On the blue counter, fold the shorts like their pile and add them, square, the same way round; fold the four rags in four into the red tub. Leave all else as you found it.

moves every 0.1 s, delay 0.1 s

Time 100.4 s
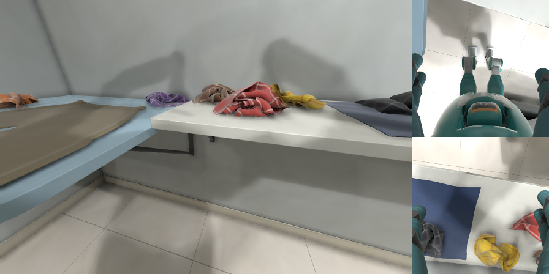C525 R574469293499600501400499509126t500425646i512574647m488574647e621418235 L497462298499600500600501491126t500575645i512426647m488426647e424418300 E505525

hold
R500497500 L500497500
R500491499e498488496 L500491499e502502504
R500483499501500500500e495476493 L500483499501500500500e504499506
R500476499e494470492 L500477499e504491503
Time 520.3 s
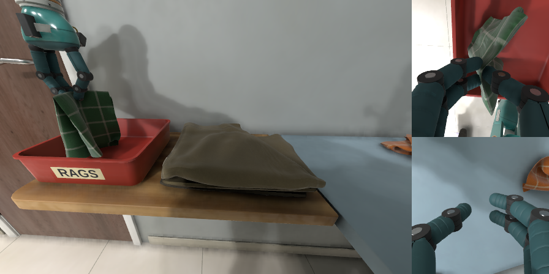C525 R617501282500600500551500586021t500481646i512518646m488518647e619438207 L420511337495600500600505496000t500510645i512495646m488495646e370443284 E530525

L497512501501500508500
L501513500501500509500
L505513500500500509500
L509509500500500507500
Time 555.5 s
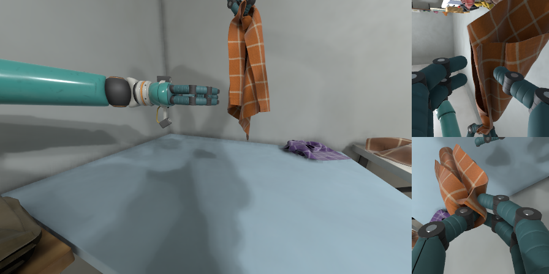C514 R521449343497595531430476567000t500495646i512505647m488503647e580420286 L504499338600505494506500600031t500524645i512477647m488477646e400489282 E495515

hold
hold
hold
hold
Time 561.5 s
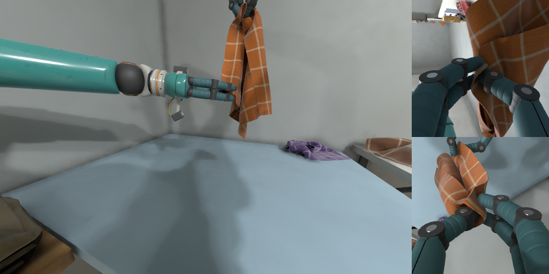C514 R521451343490596528436472572000t500495646i512505647m488503647e583421285 L512496336599516498502498600000t500502645i512495647m488495647e401482284 E495515

R508509500494508515500 L468482500503495517500
R507510500493507514500 L475480500502496517500
R506511500492506515500 L482478500502497517500
R506513500492505515500t500529481 L486478500502498518500
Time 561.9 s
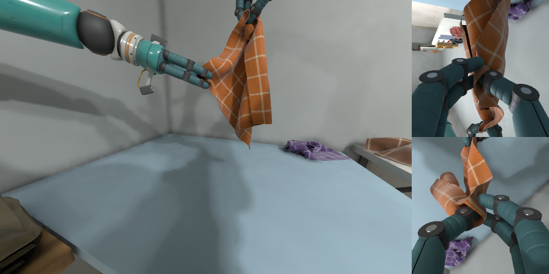C514 R524454343472594521452467582000t500495646i512505647m488503647e593427285 L498488337592540508494493600000t500501644i512496647m488495647e392459279 E495515

R506514500492504515500 L487478500501498518500
R505515500491504515500 L488477500501497518500
R505515500491504515500e518515495 L488477500501497518500
R505514500491504515500 L489477500502497517500
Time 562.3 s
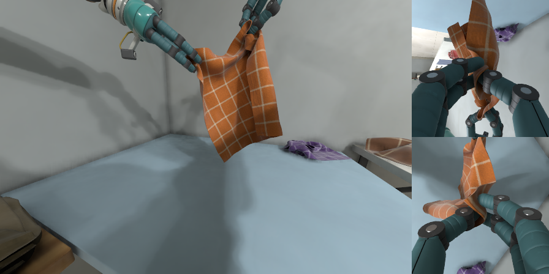C514 R526460343452587512466469589000t500495646i512505647m488503647e601435284 L491479337577562512493489599000t500500644i512496646m488494647e395440275 E495515

R505515500491504515500 L491478500502497517500
R503516500491504516500 L495479500502497518500
R500515499492504516500 L500479500502497518500
R497516498491502515500 L501480500503497517500
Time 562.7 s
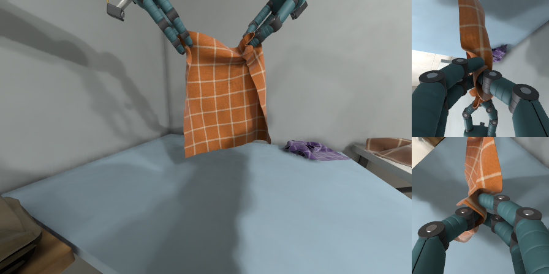C514 R528466343433574505478474594000t500495646i512505647m488503647e609442281 L487469337558580518492484598000t500500644i512496646m488494647e402426272 E495515

R495517498491501515500 L500480500503497517500
R494517499491502515500 L500480501503496517500
R494517498491502516500e508526500 L501480501503496517500
R494517498491502516500e507531501 L502481501503496517500
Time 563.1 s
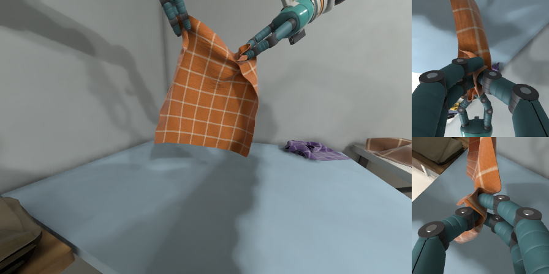C514 R525473342418557499487483598000t500495646i512505647m488503647e613451281 L486461338534591524491477597000t500500644i512496646m488494647e413416271 E495515

R493517498491501516500e505534501 L502482500503496517500
R488517498492501516500e502535502 L503483500503496517500
R483518498493501516500e499539503 L505484500503495517500
R479520497494500516500e495546504 L506487500504494517500
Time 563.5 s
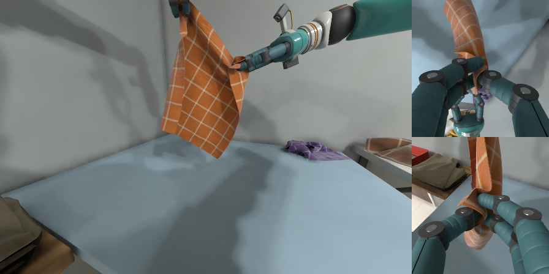C514 R521480341406535494492493599000t500495646i512505647m488503647e615466281 L486452338509595530492470595000t500500644i512496646m488494648e428408269 E495515

R477518497495500516500e490549504 L506486500504495516500e534496499
R479515498496500514500e488543503 L505488500503496513500e527500501
R484512499498499510500e489533502 L503492500502497509500e521500499
R492508499499500504500e493519501 L501495500501498505500
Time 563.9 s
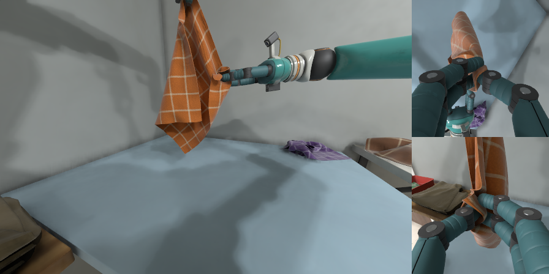C514 R512486340401511493492499600000t500495646i512505647m488503647e612485283 L488447338484592535493464593000t500499644i512496646m488493648e443406269 E495515

R498504499e498507500 L500497500t500475483
Re499500500 Lm500526485
hold
hold
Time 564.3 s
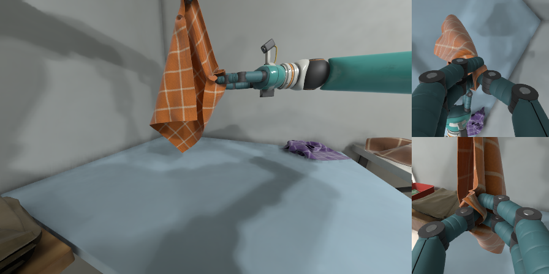C514 R510487340400506493493500600000t500495646i512505647m488503647e610490283 L488446338479591535493463593000t500499644i512496646m488493648e446406268 E495515

R500504500
hold
R500502500500499499500
hold
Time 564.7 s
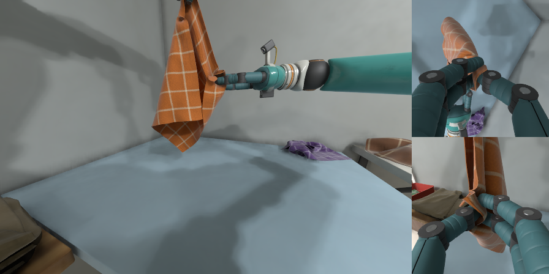C514 R510488340400506493493500600000t500495646i512505647m488503647e610491283 L488446338479591535493463593000t500499644i512496646m488493648e446406268 E495515

hold
R500503500500500499500
hold
hold
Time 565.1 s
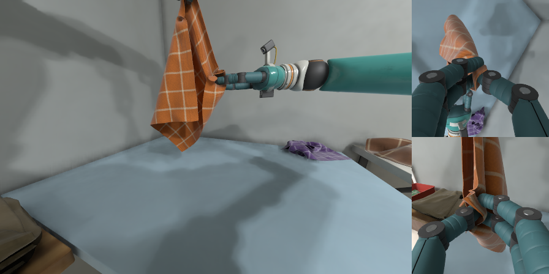C514 R510488340400506492492500600000t500495646i512505647m488503647e610491283 L488446338479591535493463593000t500499644i512496646m488493648e446406268 E495515

hold
hold
hold
hold
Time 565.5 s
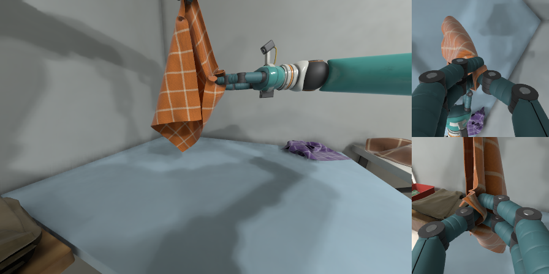C514 R510488340400506492492500600000t500495646i512505647m488503647e610491283 L488446338479591535493463593000t500499644i512496646m488493648e446406268 E495515

hold
hold
hold
hold
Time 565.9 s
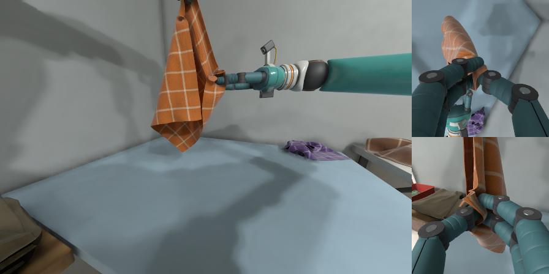C514 R510488340400506492492500600000t500495646i512505647m488503647e610491283 L488446338479591535493463593000t500499644i512496646m488493648e446406268 E495515

R498503499t500527482i500478487m500478486
R496503499t500514490i500490493m500490492
R495504499t500492498i500509499m500510498e497505502
R495504499t500479500i500519500m500520499e496507501
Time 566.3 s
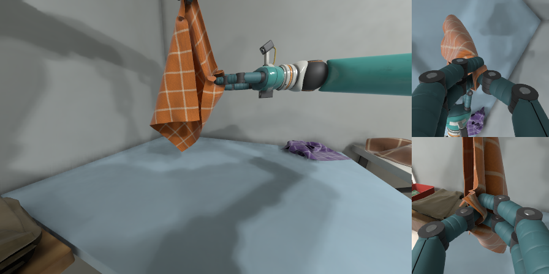C514 R509488340400506492492500600000t500495645i512505646m488504647e609491283 L488446338479591535493463593000t500499644i512496646m488493648e446406268 E495515

R496503499t500477501i500521501m500521499e496506501
R496500499i500517501e496504501
R495502499500499499500t500494501i500506501m500507501e496506502
R495500499i500501500e496505502
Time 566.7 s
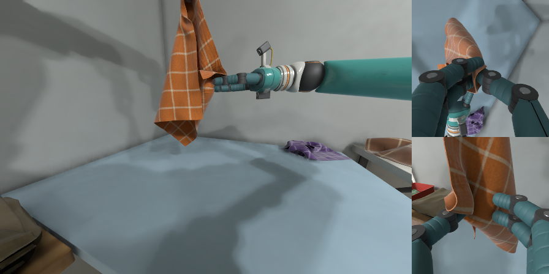C514 R507489340401507492492500600033t500474645i512525646m488524646e608494283 L488445338479591535493463592000t500499644i512496646m488493648e446406268 E495515

R495500499t500501500e496505501
R496499499t500508498i500493499m500494499e496505501
R497501500t500512496i500490497m500490497
Rt500509498i500492498m500492498
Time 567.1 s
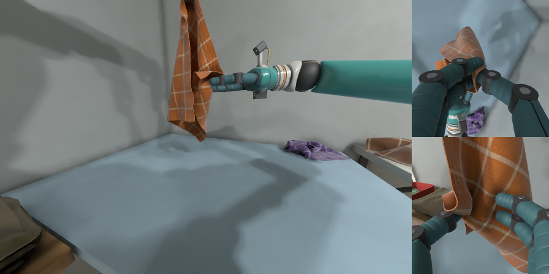C514 R505489340401507491491500600033t500475645i512525646m488525647e606496284 L488445338480591535493463592000t500499644i512496646m488493648e446406268 E495515

Ri500496499
Rt500491503i500507502m500507502
Rm500507502
hold
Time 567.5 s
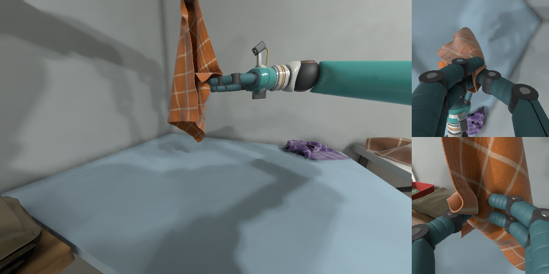C514 R505489340401507491491500600020t500482644i512518645m488519645e606496284 L488445338480591535493463592000t500499644i512496646m488493648e446406268 E495515

hold
hold
Rm500501500
R501500500
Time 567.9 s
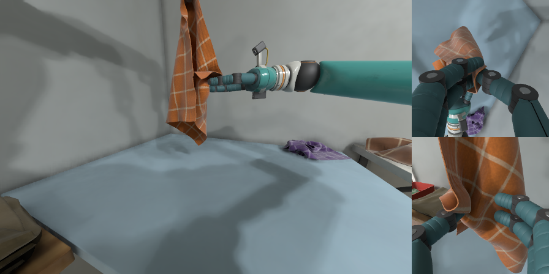C514 R505489340401507491491500600033t500474646i512525646m488524647e606496284 L488445338480591535493463592000t500499644i512496646m488493648e446406268 E495515

R504501500
R509502501e502505496
R516504501e503510493
R520506501e504512491
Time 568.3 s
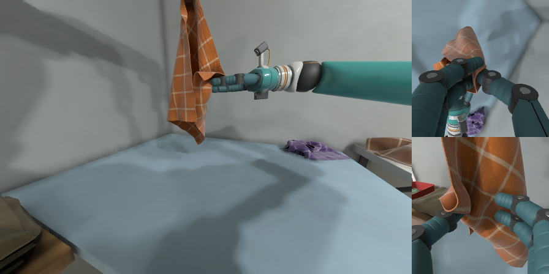C514 R507489340401507492492500600034t500474646i512525647m488525647e606497284 L488445338480591535493463592000t500499644i512496646m488493648e446405268 E495515

R521507502e504512491
R520509502500501500500e504509492
R516514501
R512518500500500501500
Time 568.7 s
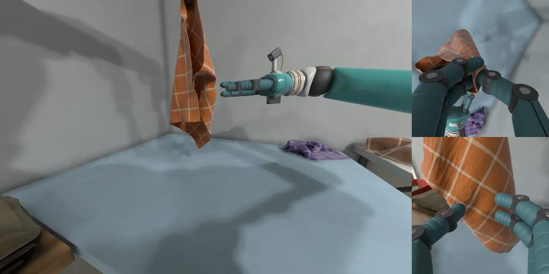C514 R516492341401507492492500600034t500474646i512525647m488525647e608502280 L488445338480591535493463592000t500499644i512496646m488493648e446405268 E495515

R510521501
R510520501
R508517500
R506512500500500501500
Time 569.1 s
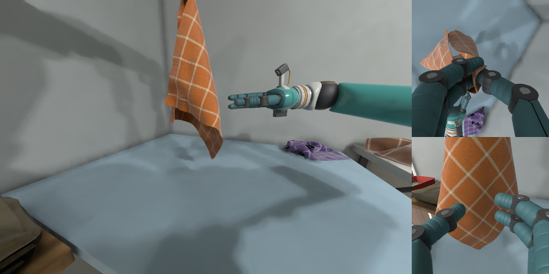C514 R522502341400506492492500600034t500474646i512525647m488525647e608507276 L488446338480591535493463592000t500499644i512496646m488493648e446406268 E495515

R503507500
hold
hold
hold
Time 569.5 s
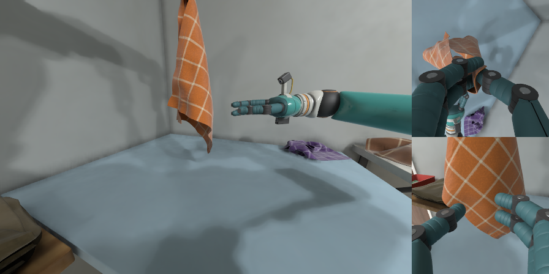C514 R523505341400505492492500600034t500474646i512525647m488525647e608508276 L488445338480591535493463592000t500499644i512496646m488493648e446406268 E495515

hold
hold
hold
hold
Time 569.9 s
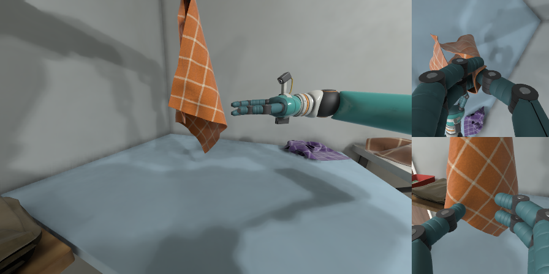C514 R523505341400505492492500600034t500474646i512525647m488525647e608508276 L488445338480591535493463592000t500499644i512496646m488493648e446406268 E495515

hold
hold
hold
hold
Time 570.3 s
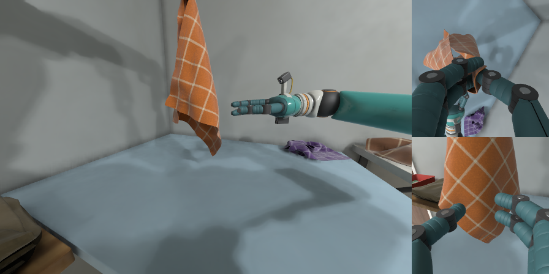C514 R523505341400505492492500600034t500474646i512525647m488525647e608508276 L488445338480591535493463592000t500499644i512496646m488493648e446406268 E495515

hold
hold
hold
hold
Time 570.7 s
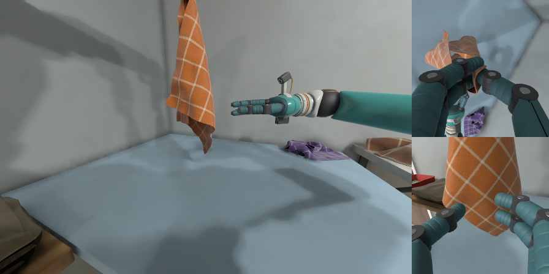C514 R523505341400505492492500600034t500474646i512525647m488525647e608508276 L488445338480591535493463592000t500499644i512496646m488493648e446406268 E495515

hold
hold
hold
hold
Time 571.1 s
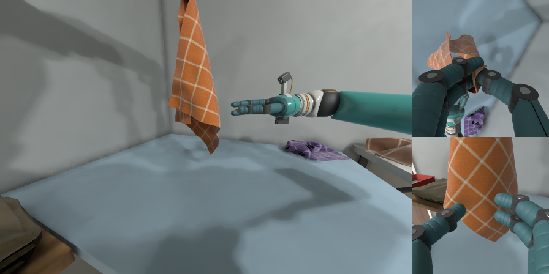C514 R523505341400505492492500600034t500474646i512525647m488525647e608508276 L488445338480591535493463592000t500499644i512496646m488493648e446406268 E495515

hold
hold
hold
hold
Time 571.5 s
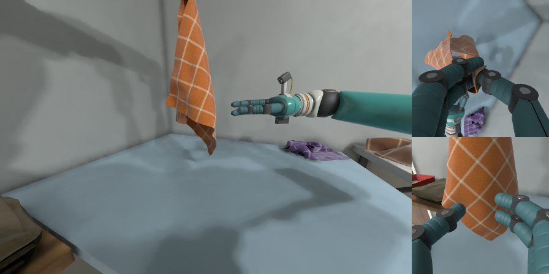C514 R523505341400505492492500600034t500474646i512525647m488525647e608508276 L488445338480591535493463592000t500499644i512496646m488493648e446406268 E495515

hold
hold
hold
hold
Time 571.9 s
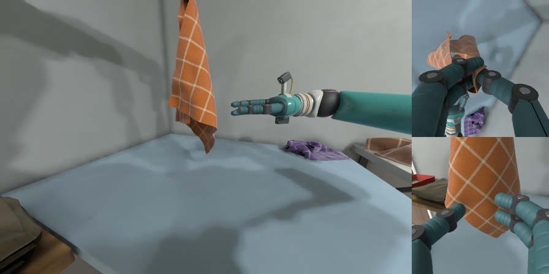C514 R523505341400505492492500600034t500474646i512525647m488525647e608508276 L488445338480591535493463592000t500499644i512496646m488493648e446406268 E495515

hold
hold
hold
hold
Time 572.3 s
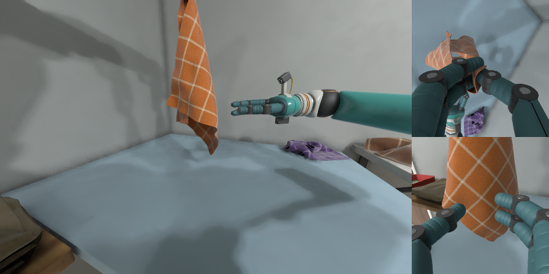C514 R523505341400505492492500600034t500474646i512525647m488525647e608508276 L488445338480591535493463592000t500499644i512496646m488493648e446406268 E495515

hold
hold
hold
hold
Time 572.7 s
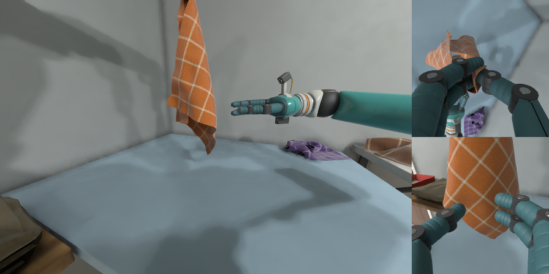C514 R523505341400505492492500600034t500474646i512525647m488525647e608508276 L488445338480591535493463592000t500499644i512496646m488493648e446406268 E495515

hold
hold
hold
hold
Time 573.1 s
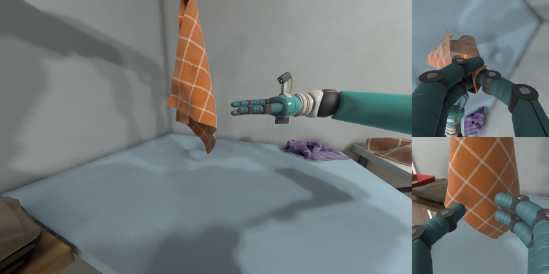C514 R523505341400505492492500600034t500474646i512525647m488525647e608508276 L488445338480591535493463592000t500499644i512496646m488493648e446406268 E495515

hold
hold
hold
hold
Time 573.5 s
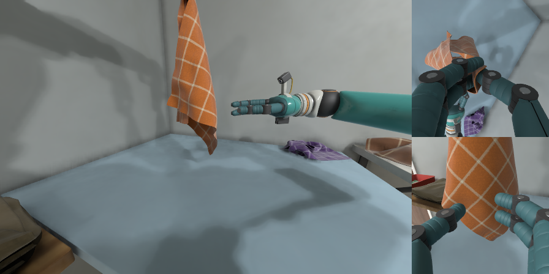C514 R523505341400505492492500600034t500474646i512525647m488525647e608508276 L488445338480591535493463592000t500499644i512496646m488493648e446406268 E495515

hold
hold
hold
hold
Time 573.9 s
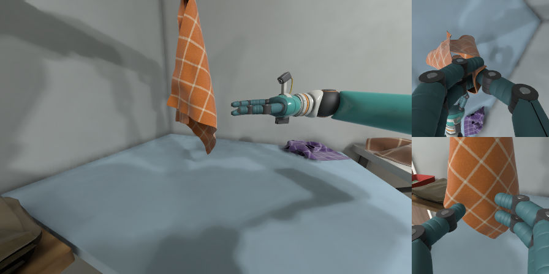C514 R523505341400505492492500600034t500474646i512525647m488525647e608508276 L488445338480591535493463592000t500499644i512496646m488493648e446406268 E495515

hold
hold
hold
hold
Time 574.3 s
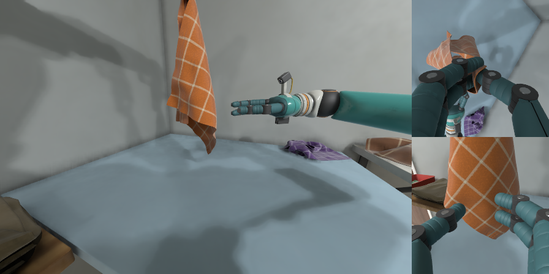C514 R523505341400505492492500600034t500474646i512525647m488525647e608508276 L488445338480591535493463592000t500499644i512496646m488493648e446406268 E495515

hold
hold
R500499500500501500500t500502500i500498500m500498500 L500500500501497499500
R500499499500502500500t500504499i500497499m500497499 L500500501501493497500
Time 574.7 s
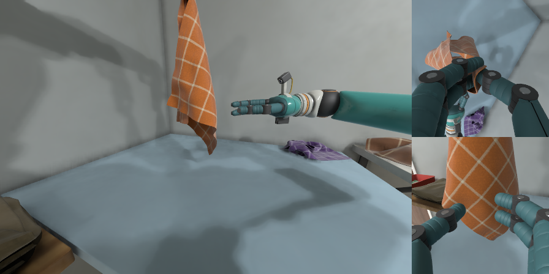C514 R523505341400505492492500600034t500474646i512525647m488525647e608508276 L488445338480591535493463592000t500499644i512496646m488493648e446406268 E495515

R500499498500504500500t500502500i500498500m500498500 L499500502501488495500
R500499497500505500500 L499501502501485494500
R500499497500505500500 L499501502502484494500
R500499498500505500500 L499500502502483494500
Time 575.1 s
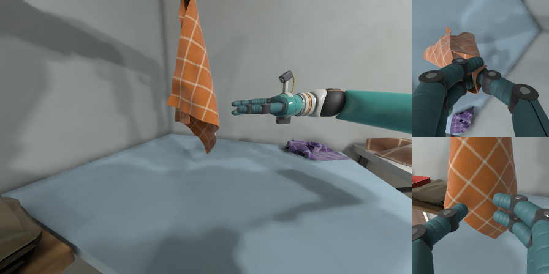C514 R522504340400505498498500600030t500476645i512523646m488523646e611509273 L488446339480592534475462589000t500499644i512496646m488494648e447406269 E495515

R499499497500505500500 L499500502502483494500
R499499497500506500500 L499501502501484494500
R500499497500506500500 L499501503501484494500
R500499497500505500500 L499501503502484494500
